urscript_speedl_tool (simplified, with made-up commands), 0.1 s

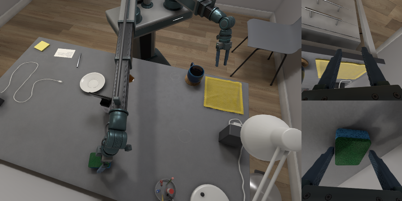R -231 768 109, -46 87 -18, 12 -14 -98, 80. L 453 765 692, 9 86 -50, 98 0 18, 45. Camera 796, 0 87 49, 100 0 0

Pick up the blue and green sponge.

right: speedl(in_tool([-0.004, -0.006, -0.002, 0.00, 0.00, 0.00]), a=5)
right: rq_move(26)
left: speedl(in_tool([0.000, 0.000, 0.000, 0.00, 0.00, 0.00]), a=5)
left: rq_move(112)
